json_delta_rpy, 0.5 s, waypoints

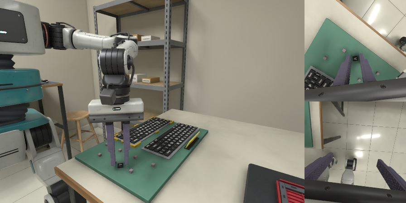R 415 -148 1018, 0 0 -100, 0 -100 0, 128. L 519 169 790, -1 0 -100, -65 -76 0, 24. Base. Camera 831 -72 1049, -61 75 -24, 77 63 0

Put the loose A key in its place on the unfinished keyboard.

{"right": {"position": {"x": 0.0, "y": 0.0, "z": -0.1}}, "left": {"position": {"x": -0.1, "y": 1.0, "z": -12.3}, "rotation": {"roll": -0.1, "pitch": -0.3, "yaw": -0.5}}, "base": {"forward": -0.1, "left": 0.0, "turn_left": 0.0}}
